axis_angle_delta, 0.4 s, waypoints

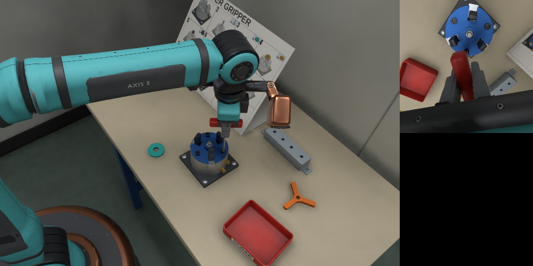R 616 -57 176, -1 0 -100, 48 88 -1, 17. Camera 324 -507 840, 27 55 -79, 90 -44 0

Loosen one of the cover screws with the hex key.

position: 0.0 0.0 0.0; rotation: 0.01 0.00 1.00 57.9; gripper: 0.1
